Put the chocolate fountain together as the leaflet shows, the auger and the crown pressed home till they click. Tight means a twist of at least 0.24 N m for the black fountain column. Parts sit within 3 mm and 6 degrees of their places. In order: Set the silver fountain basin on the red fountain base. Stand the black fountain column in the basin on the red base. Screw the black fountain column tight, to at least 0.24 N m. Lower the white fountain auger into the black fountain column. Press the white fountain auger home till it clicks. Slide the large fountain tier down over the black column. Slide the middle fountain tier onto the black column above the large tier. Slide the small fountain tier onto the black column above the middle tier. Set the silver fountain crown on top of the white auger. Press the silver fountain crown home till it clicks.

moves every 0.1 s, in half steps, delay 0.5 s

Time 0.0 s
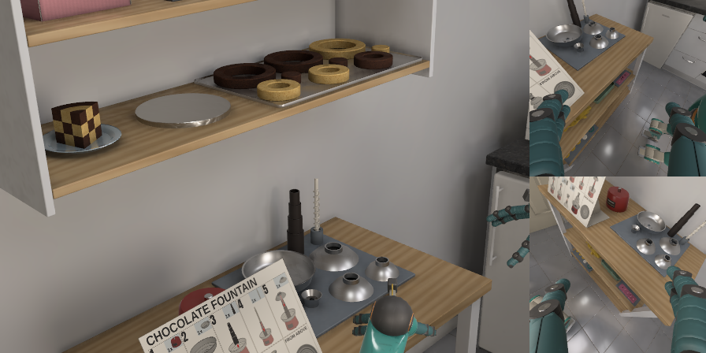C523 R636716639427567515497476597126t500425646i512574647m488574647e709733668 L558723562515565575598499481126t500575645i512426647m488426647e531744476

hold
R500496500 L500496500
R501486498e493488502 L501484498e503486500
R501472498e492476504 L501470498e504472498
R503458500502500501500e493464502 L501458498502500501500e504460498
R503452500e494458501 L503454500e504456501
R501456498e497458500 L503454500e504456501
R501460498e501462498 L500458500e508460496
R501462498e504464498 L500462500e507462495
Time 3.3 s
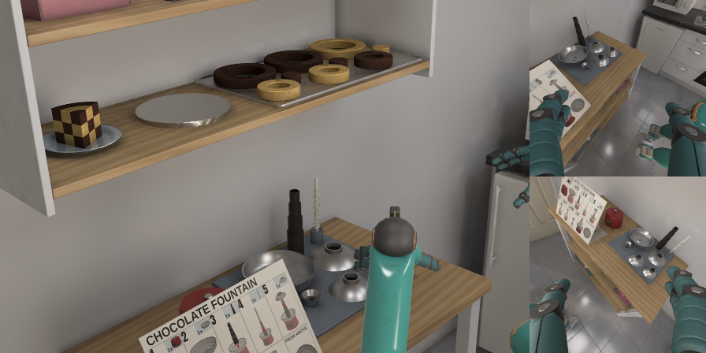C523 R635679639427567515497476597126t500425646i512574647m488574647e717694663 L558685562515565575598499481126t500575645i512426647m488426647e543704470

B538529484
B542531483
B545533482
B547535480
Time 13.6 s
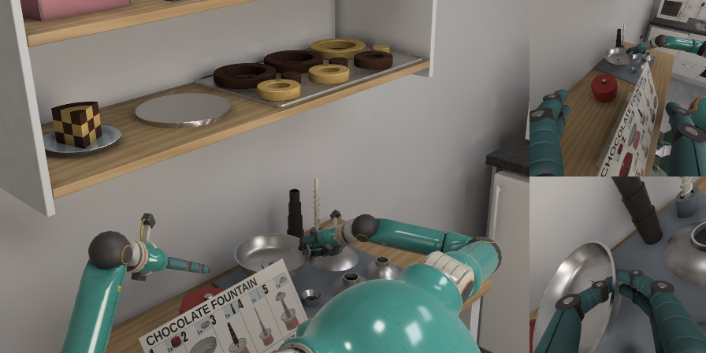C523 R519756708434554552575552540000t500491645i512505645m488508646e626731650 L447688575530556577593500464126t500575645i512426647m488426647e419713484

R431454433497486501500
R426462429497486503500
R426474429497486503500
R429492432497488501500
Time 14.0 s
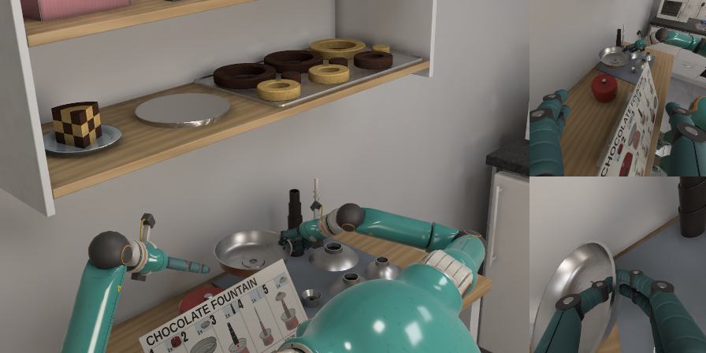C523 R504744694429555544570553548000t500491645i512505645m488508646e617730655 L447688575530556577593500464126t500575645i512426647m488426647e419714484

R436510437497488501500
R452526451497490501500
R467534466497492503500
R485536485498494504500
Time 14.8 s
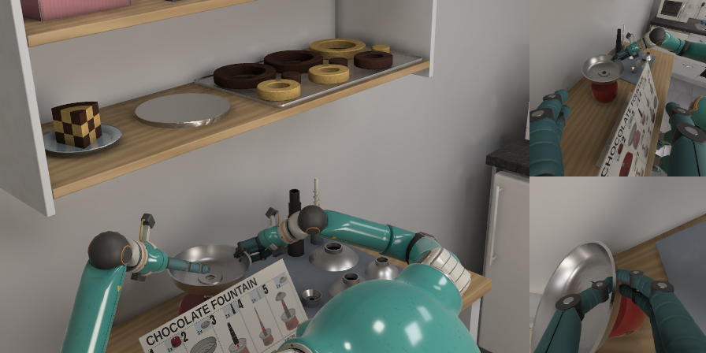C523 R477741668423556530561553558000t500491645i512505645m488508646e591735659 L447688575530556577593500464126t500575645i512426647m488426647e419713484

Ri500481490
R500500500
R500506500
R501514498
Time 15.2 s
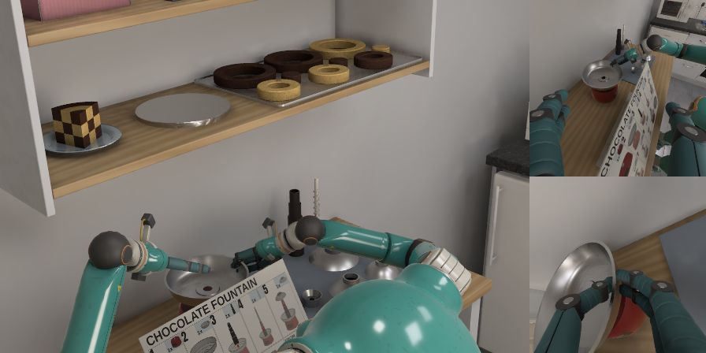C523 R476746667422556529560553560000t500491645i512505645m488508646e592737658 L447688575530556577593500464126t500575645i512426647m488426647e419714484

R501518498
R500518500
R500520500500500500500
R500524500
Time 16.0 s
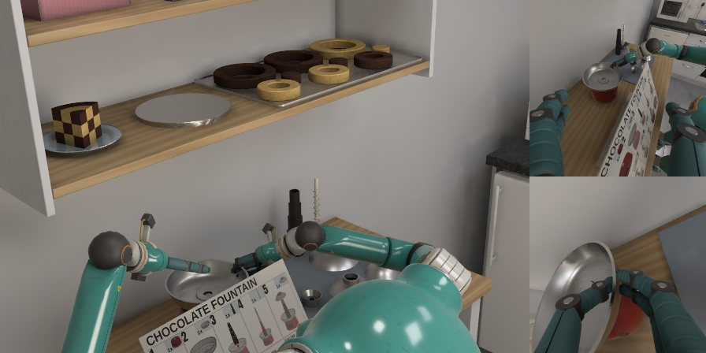C523 R476750667422556529560553560000t500491645i512505645m488508646e592739657 L447688575530556577593500464126t500575645i512426647m488426647e419714484

R501500498
hold
R500500500498500499500t500525484i500486493m500479489
R500498500t500509496i500495498m500492497
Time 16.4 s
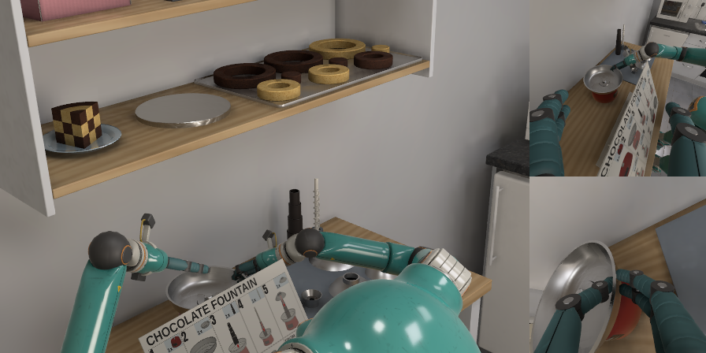C523 R476755667423556529560553560000t500491645i512505645m488508646e593742656 L447688575530556577593500464126t500575645i512426647m488426647e419714484

R502494501t500499500i500501500m500501500
R509478504500500500500t500498500i500502500m500502500
R518456510503500499500t500498500i500503500m500503500
R532440527507498499500t500497499i500504500m500504500
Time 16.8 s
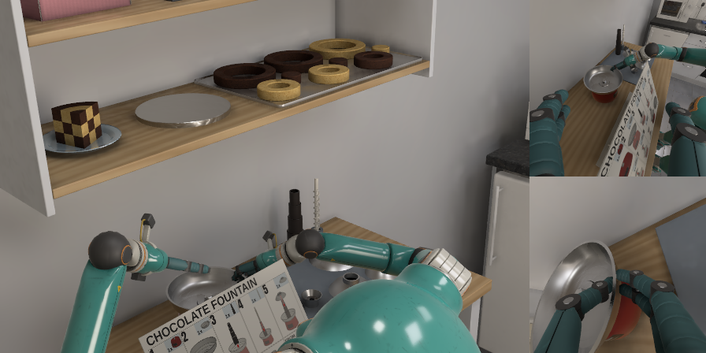C523 R476755667423557529561552560000t500491645i512505645m488508646e593742656 L447688575530556577593500464126t500575645i512426647m488426647e419714484

R546436546509496495500t500488500i500514501m500512500
R554444567512496492500t500481500i500522501m500519500
R556458577513496490500t500478500i500526500m500523500
R556470583516496489500t500485500i500519500
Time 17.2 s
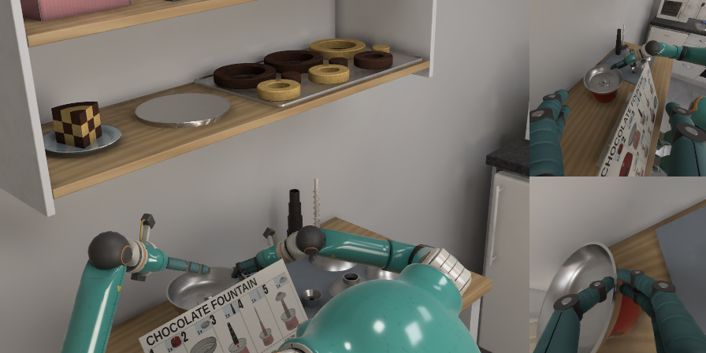C523 R478752668423557529561552560004t500487646i512507646m488510646e593741657 L447688575530556577593500464126t500575645i512426647m488426647e419714484

R554476587516496489500
R555482589516496489500
R555482589516494489500
R555482589516494489500
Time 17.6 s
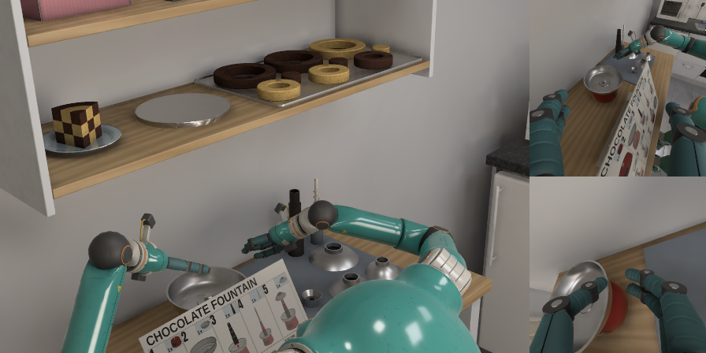C523 R489739681425558532562543566040t500470645i512526647m488527647e604727660 L447688575530556577593500464126t500575645i512426647m488426647e419714484

R555482589516496487500
R552482586514496487500
R552484588514494487500
R551486589516494487500
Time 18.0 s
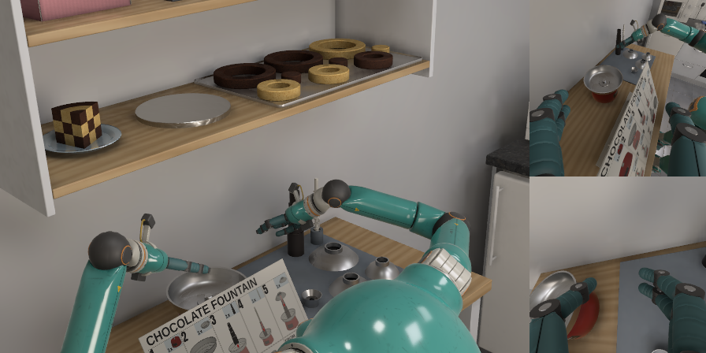C523 R501734700429560536562530572057t500463645i512537646m488536646e612718659 L447688575530556577593500464126t500575645i512426647m488426647e419714484

R550488591516496489500
R547490588514496488500
R543492582511496490500
R532494566508498491500
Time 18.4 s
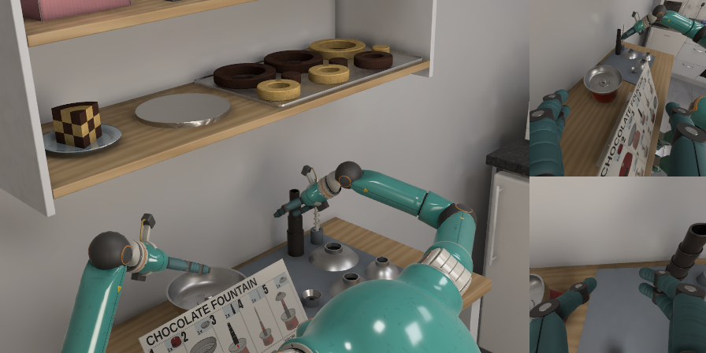C523 R513731720433563539561516577057t500463645i512537646m488537646e613713659 L447688575530556577593500464126t500575645i512426647m488426647e419714484

R520496544508498492500
R508498521
hold
R502500501
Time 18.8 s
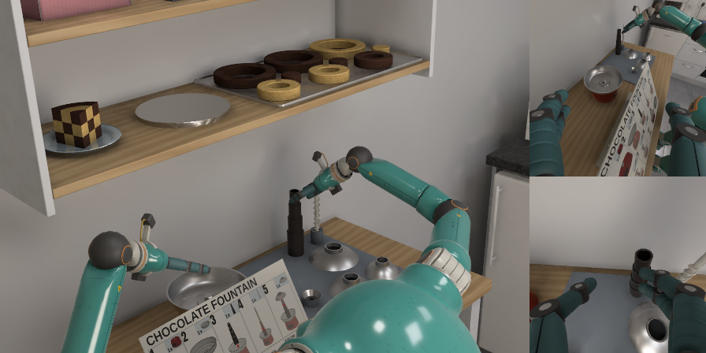C523 R523729739437564543559504581057t500463645i512537646m488537646e609712661 L447688575530556577593500464126t500575645i512426647m488426647e419714484

hold
hold
hold
R491506507
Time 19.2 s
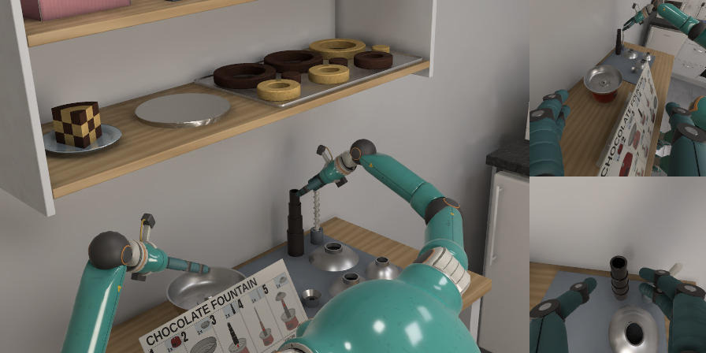C523 R526728745438565544558500582057t500463645i512537646m488537646e605711662 L447688575530556577593500464126t500575645i512426647m488426647e419714484

R484516513
R478522515
R478522515
R478520516
R478522515
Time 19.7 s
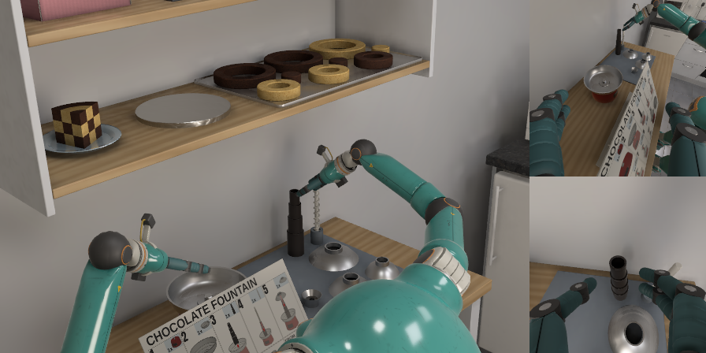C523 R526728745438565545558499581057t500463645i512537646m488537646e606711662 L447688575530556577593500464126t500575645i512426647m488426647e419714484

R481520514
R484518511
R491510507
hold
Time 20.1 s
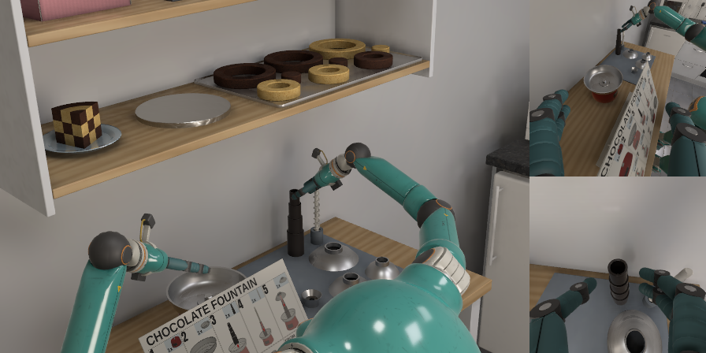C523 R521733748438565544558499581057t500463645i512537646m488537646e598713663 L447688575530556577593500464126t500575645i512426647m488426647e419714484

hold
hold
Rt500505500i500495500m500495500
hold
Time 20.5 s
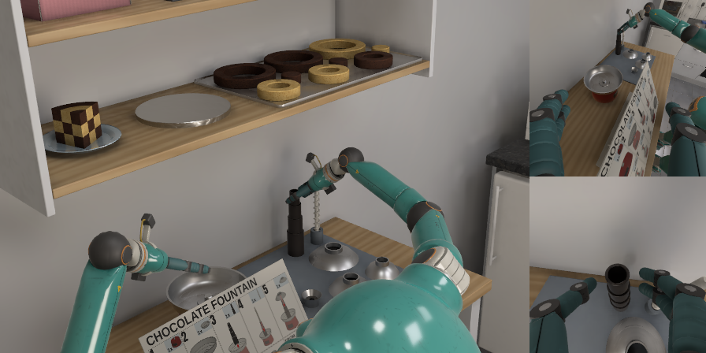C523 R518737750438565544558499581057t500463645i512537646m488537646e594714664 L447688575530556577593500464126t500575645i512426647m488426647e419714484

Rt500505500i500495500m500495500
Rt500505500i500495500m500495500
Rt500505500i500495500m500495500
Rt500505500i500495500m500495500
Rt500505500i500495500m500495500
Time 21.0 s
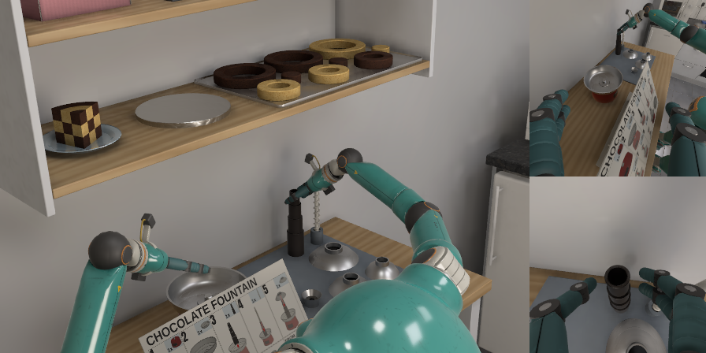C523 R517737751438565545558499581053t500465645i512535646m488535646e594714664 L447688575530556577593500464126t500575645i512426647m488426647e419714484

Rt500505500i500495500m500495500
Rt500505500i500495500m500495500
Rt500505500i500495500m500495500
Rt500505500i500495500m500495500
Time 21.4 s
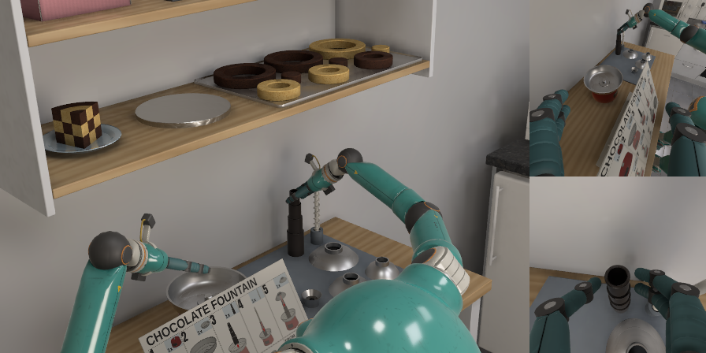C523 R517737751438565545558499581042t500470645i512529646m488529646e594714664 L447688575530556577593500464126t500575645i512426647m488426647e419714484

Rt500502500i500495500m500495500
Rt500499500i500501500m500495500
Rt500513495i500491497m500491497
Rt500527488i500481493m500483493
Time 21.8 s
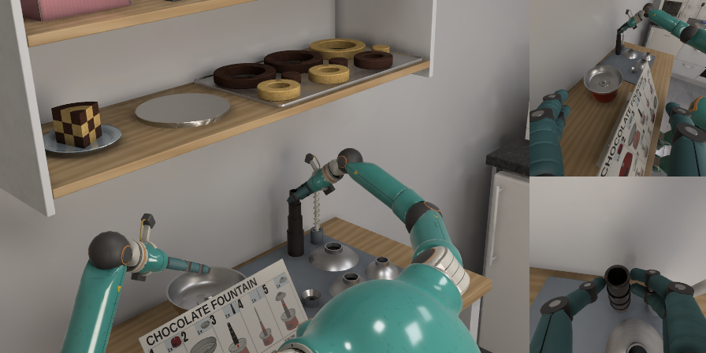C523 R517737751438565545558499581030t500476645i512523646m488523646e594714664 L447688575530556577593500464126t500575645i512426647m488426647e419714484

Rt500532484i500477490m500479490
R498490499t500529485i500477491
R500474500t500529486m500478491
R500454500t500530485i500475490m500477491
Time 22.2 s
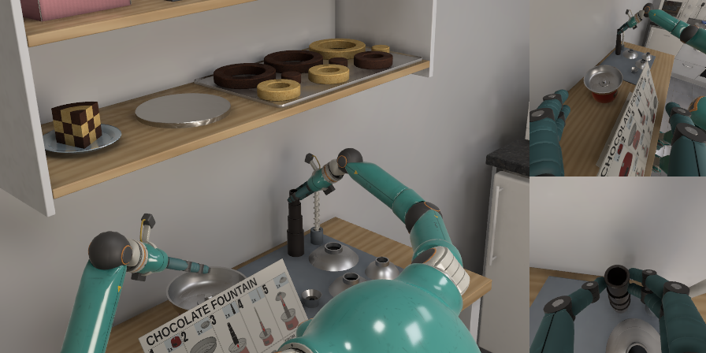C523 R517737751438565545558499581027t500477646i512521647m488520647e594714664 L447688575530556577593500464126t500575645i512426647m488426647e419714484

R500442500t500532482i500472487m500475489
R500446500
R500458500
R501476498i500471487
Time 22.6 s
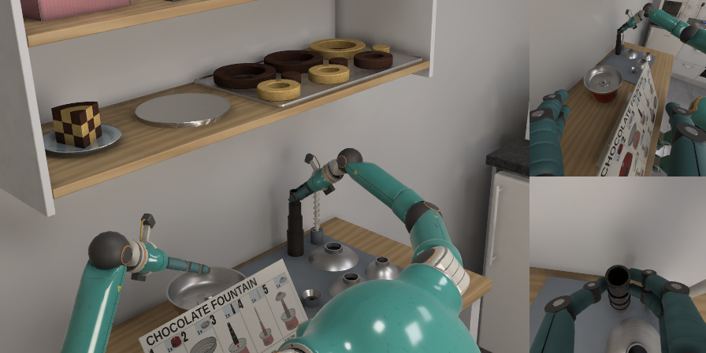C523 R517736751439565544558499581022t500481645i512520646m488519646e593713664 L447688575530556577593500464126t500575645i512426647m488426647e419714484

R502488501
hold
hold
hold
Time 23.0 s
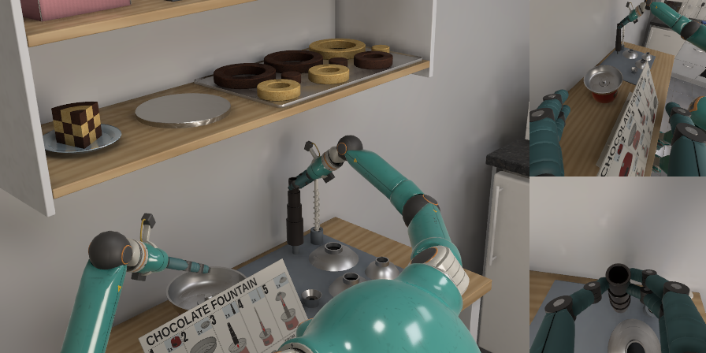C523 R517725751439565545558499581021t500481644i512521647m488518646e591708665 L447688575530556577593500464126t500575645i512426647m488426647e419713484

R493490480502496501500
R486478457500492500500
R477462433500490500500
R470454417500490500500
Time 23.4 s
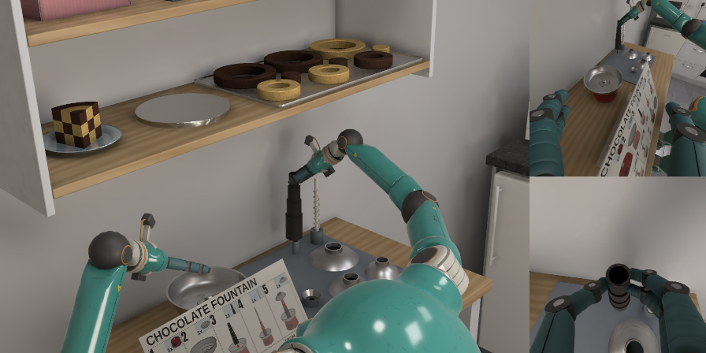C523 R517723751439565545558499581021t500481644i512521647m488518646e591707665 L447688575530556577593500464126t500575645i512426647m488426647e419714484

R468450408501490498500
R468448403499490497500e519488497
R469448406498490499500
R468450408500490500500
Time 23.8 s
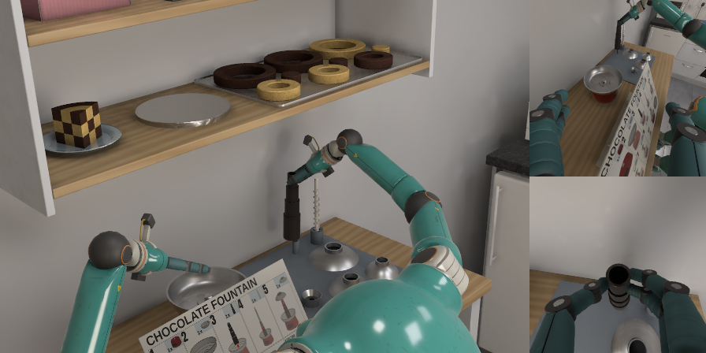C523 R516721747437565543556499583021t500481644i512521647m488518646e594707664 L447688575530556577593500464126t500575645i512426647m488426647e419714484

R463454408500490500500
R453466406498490499500
R445476406498490499500
R440482407500488500500
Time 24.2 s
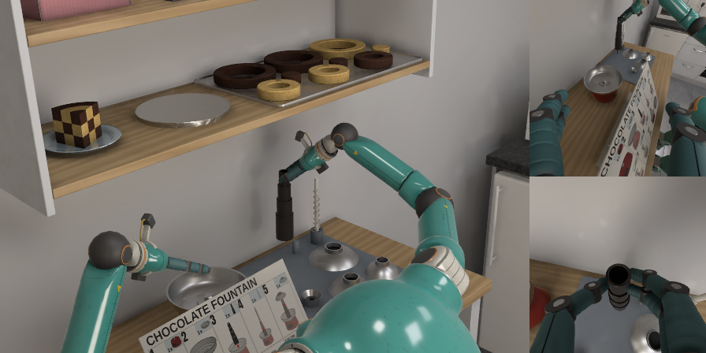C523 R508710725435566538549498587021t500481644i512521647m488518646e600704663 L447688575530556577593499464126t500575645i512426647m488426647e419714484

R437488410500488500500
R437490410500488500500t500531483
R435492409500488500500
R433494412500488500500
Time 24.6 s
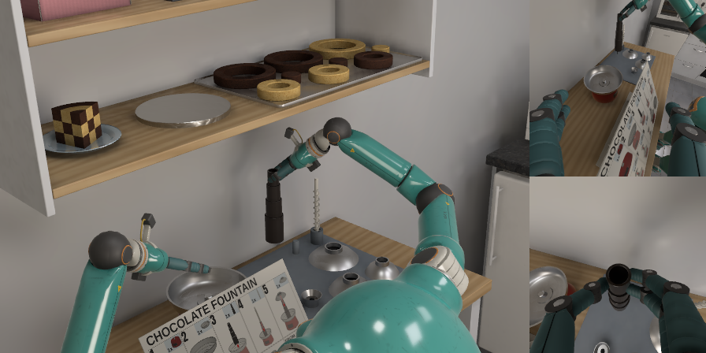C523 R501702708433566534544498590021t500481644i512521647m488518646e599701663 L447688575530556577593500464126t500575645i512426647m488426647e419714484

R431496412500486500500
R431496412499486502500
R432498410499488502500
R436500416500488500500
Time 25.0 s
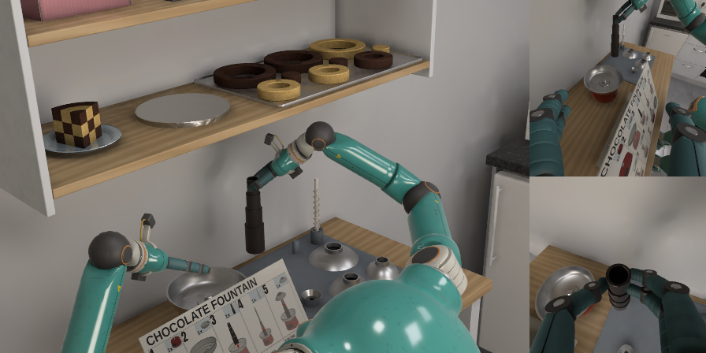C523 R486698685430566528536498593021t500481644i512521647m488518646e588700665 L447688575530556577593500464126t500575645i512426647m488426647e419714484

R445504426500488500500
R457508442500490500500
R475520467500492500500
R488530486500494500500
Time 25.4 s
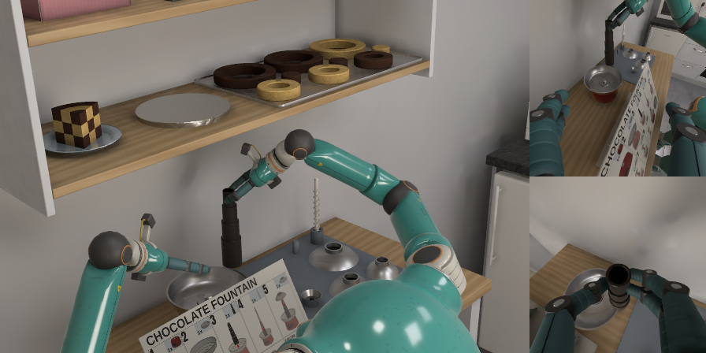C523 R471698666427565521527498596021t500481644i512521647m488518646e573699664 L447688575530556577593500464126t500575645i512426647m488426647e419714484

R497538497
R501534498
R501522498
Rt500531484i500470486
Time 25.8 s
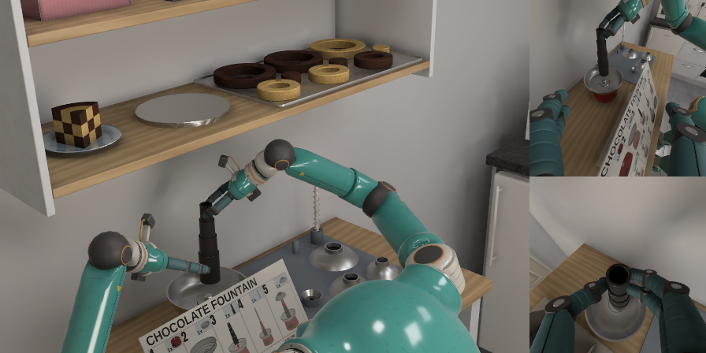C523 R460699653426566516520498598021t500481644i512521647m488518646e565699663 L447688575530556577593500464126t500575645i512426647m488426647e419714484

hold
hold
hold
R501500503
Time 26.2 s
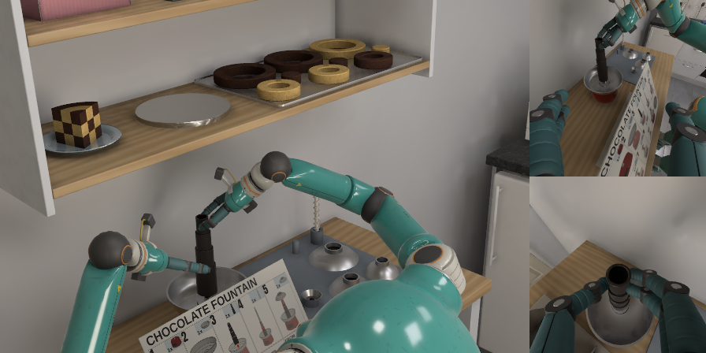C523 R459707651426566514517498598021t500481644i512521647m488518646e565703663 L447688575530556577593500464126t500575645i512426647m488426647e419714484

R501504503
R502510501
R501512498
R500514500
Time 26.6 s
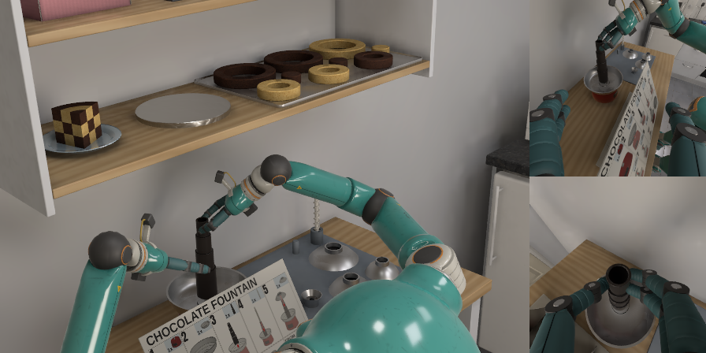C523 R459707651426566514517498598021t500481644i512521647m488518646e565703663 L447688575530556577593500464126t500575645i512426647m488426647e419714484

R500514500
R500514500
hold
R500502500
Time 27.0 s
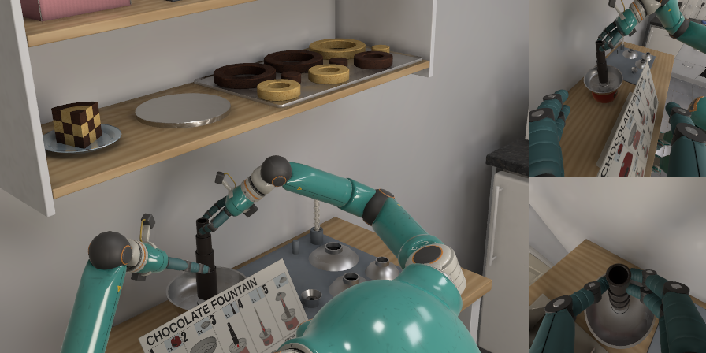C523 R459709651426566514517498598021t500481644i512521647m488518646e565705663 L447688575530556577593500464126t500575645i512426647m488426647e419714484

hold
hold
R498502499500510500500
R499502497500520500500e481500494
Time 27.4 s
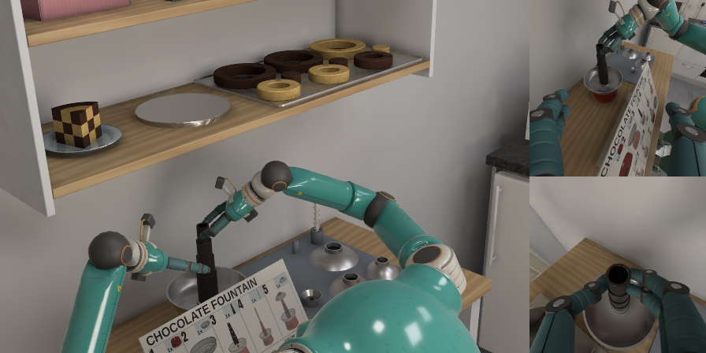C523 R459711651426566514517498598021t500481644i512521646m488518646e566706663 L447688575530556577593500464126t500575645i512426647m488426647e419714484

R497502497501530498500
R497502497500536500500
R497502497500538500500
R497502497500538500500
R497502497500538500500
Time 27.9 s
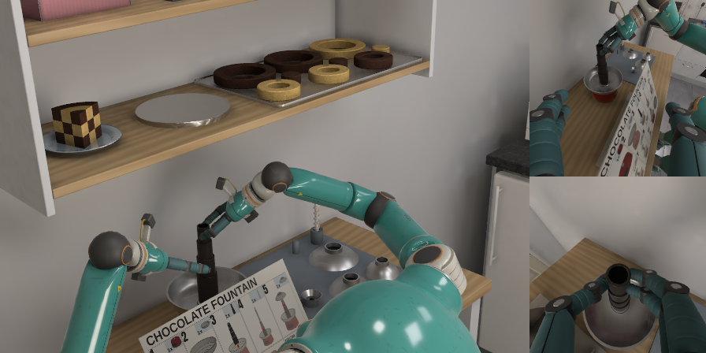C523 R459711651427566518522498598021t500481644i512521646m488518646e565706663 L447688575530556577593500464126t500575645i512426647m488426647e419714484

R497502497500540500500
R497502497500540500500
R494502498500538500500e455476478
R494502498500538500500e460458476
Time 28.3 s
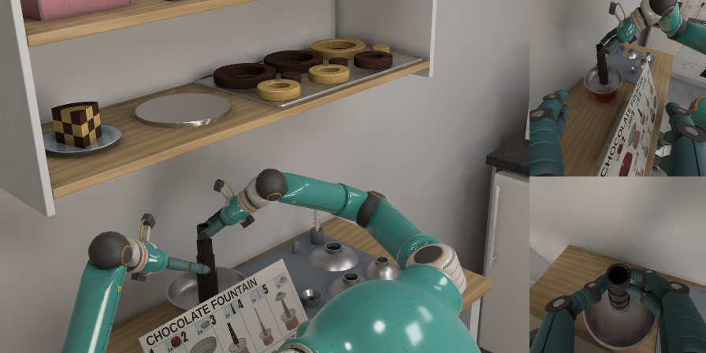C523 R459711650434566536546498589021t500481644i512521646m488518646e557703660 L447688575530556577593500464126t500575645i512426647m488426647e419714484

R496502498500538500500e465448474
R496502498498540499500e465444470
R496502498498538499500e464446467
R496502498500538500500e465448465
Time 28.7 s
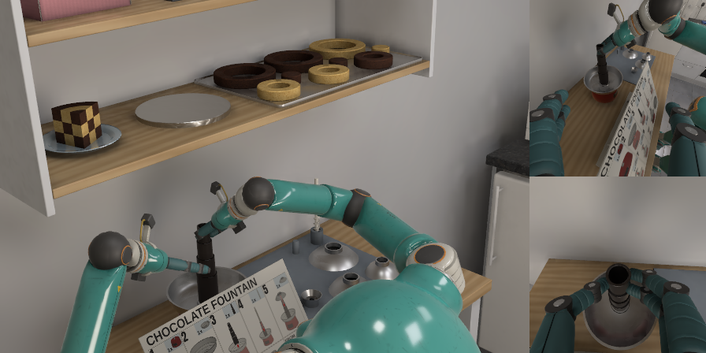C523 R458711650446565554569498572021t500481644i512521646m488518646e547699656 L447688575530556577593500464126t500575645i512426647m488426647e419714484

R496502498500538500500e463450460
R496502498500538500500e464454456
R496502500500538500500e463458454
R496504500498538499500e462464451
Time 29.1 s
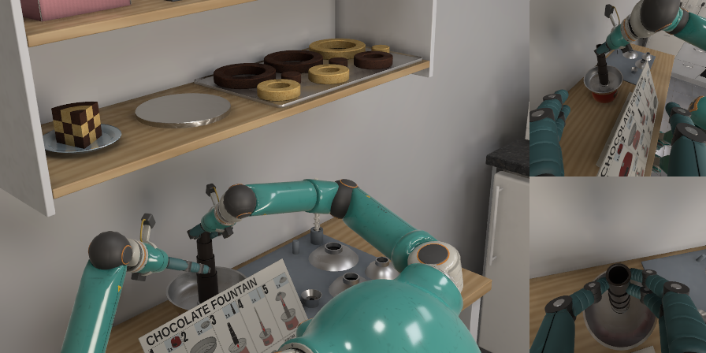C523 R458711650461565565585498552021t500481644i512521646m488518646e541691652 L447688575530556577593500464126t500575645i512426647m488426647e419713484

R496504500498538499500t500530485i500470485e464468447
R496502500500538500500e464472443
R497502501500536500500e465480446
R500502500500522500500
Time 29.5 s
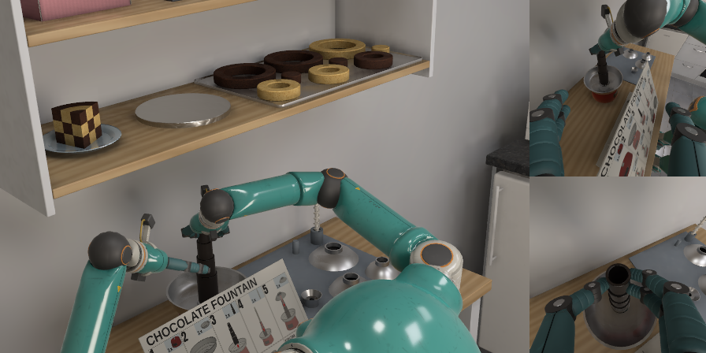C523 R457711650484564575597498523021t500481644i512521646m488518646e532678641 L447688575530556577593500464126t500575645i512426647m488426647e419713484

R500502500
hold
R502502501498500499500
hold
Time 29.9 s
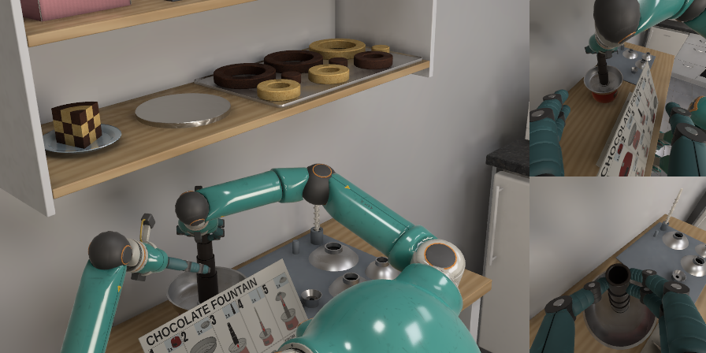C523 R457711650505564577600498495021t500481644i512520646m488518645e524672629 L447688575530556577593500464126t500575645i512426647m488426647e419714484

hold
R501502498t500524489i500477490m500482493e503494499
R501500494t500509497i500492497m500494498e501486492
R498488480497494497500t500499500i500501500m500501500e501476483
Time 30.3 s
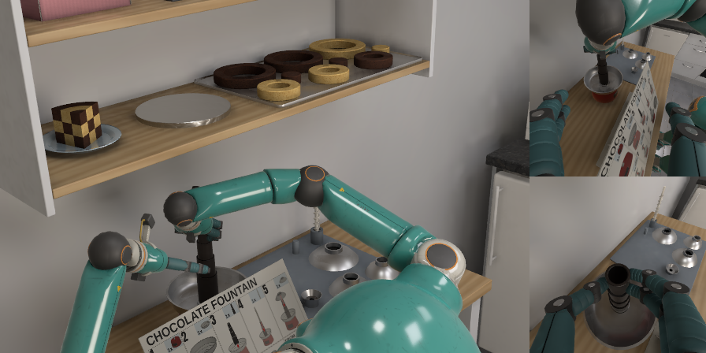C523 R457711650510564576599498488021t500481645i512520646m488518645e522672627 L447688575530556577593500464126t500575645i512426647m488426647e419714484

R492476462495486491500t500498500i500502500m500502500e501466472
R490468443491468481500t500498500i500503500m500504500e505450463
R488472438487452470500t500495500i500503500m500505500e511450470
R485484448484438462500t500488500i500511500m500513500e517466490
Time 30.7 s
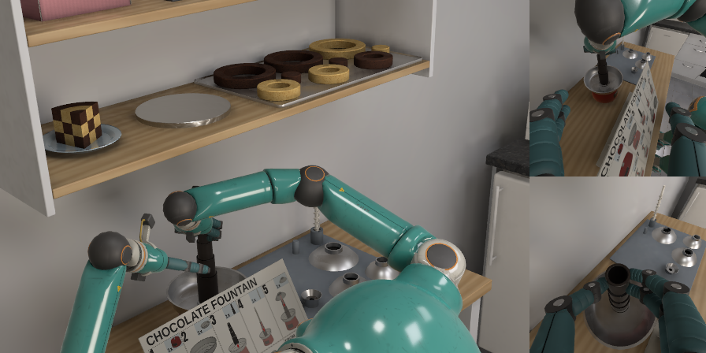C523 R457711650511564576599498488022t500481645i512520646m488518646e523671627 L447688575530556577593500464126t500575645i512426647m488426647e419714484

R487500464482430460500t500480500i500519500m500521501
R489502471486426461500t500481501i500518500m500520501
R489510476489422460500i500512500
R489516480490422458500t500494500
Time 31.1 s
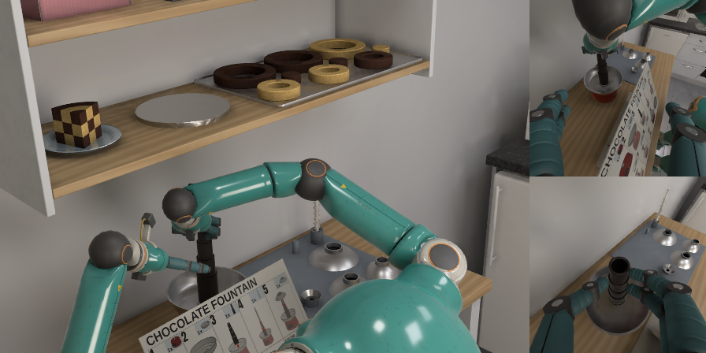C523 R455706641506567574599488503027t500478645i512523646m488520646e524661620 L447688575530556577593500464126t500575645i512426647m488426647e419713484

R487518484491422459500
R488524488492426462500
R488528493494432465500
R488534502494440465500
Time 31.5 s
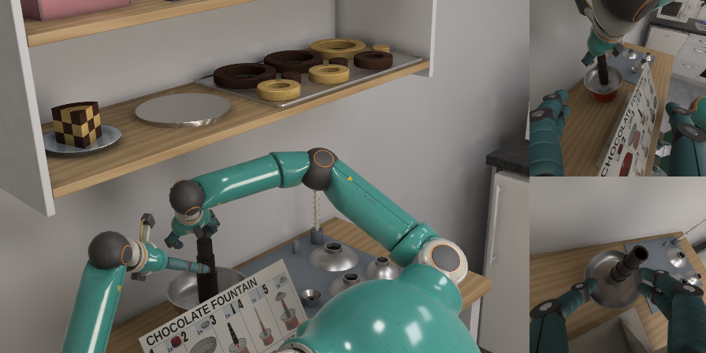C523 R452706633491575565577464553065t500458646i512541647m488540647e528659624 L447688575530556577593500464126t500575645i512426647m488426647e419714484

R491534511492450464500
R494530519487448460500
R497524523481442457500
R500516524474436458500
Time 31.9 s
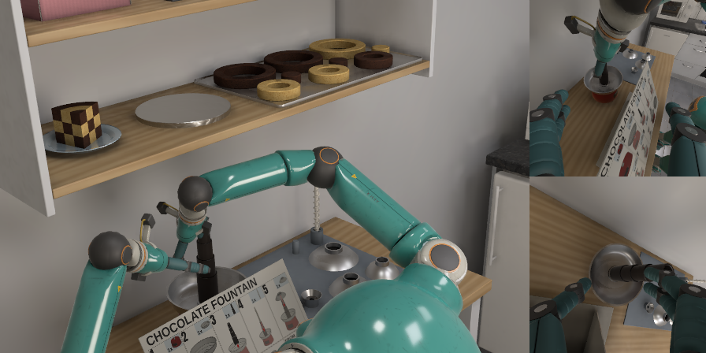C523 R450711630482584552524453585072t500455645i512544647m488543647e529662629 L447688575530556577593500464126t500575645i512426647m488426647e419714484

R503512528470434463500
R509510534468434473500
R516508544468438484500
R527506559475450493500
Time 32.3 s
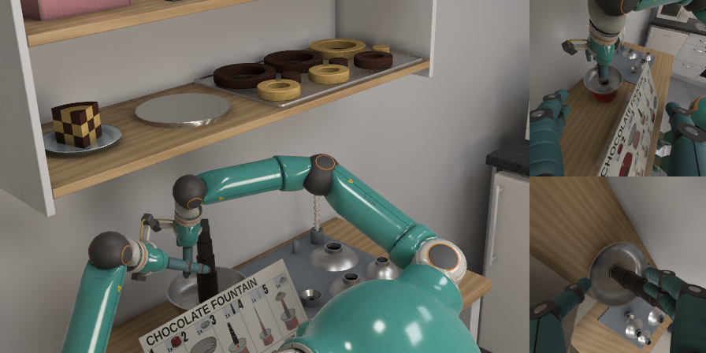C523 R448718632489592538476460589072t500455645i512544647m488543647e526668630 L447688575530556577593500464126t500575645i512426647m488426647e419714484

R536504568481462498500
R535502561489478500500
R524500541496488500500
R513500521500484500500
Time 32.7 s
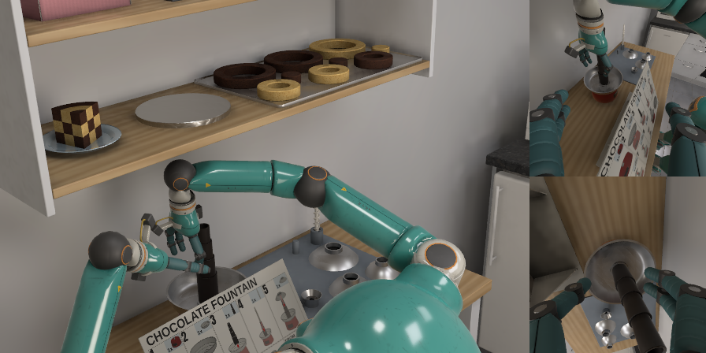C523 R450721638500599513431491571072t500455645i512544647m488543647e524675631 L447688575530556577593500464126t500575645i512426647m488426647e419713484

R504500506501476498500
R500500500501464498500
R498500499500458500500
R500502500500472500500
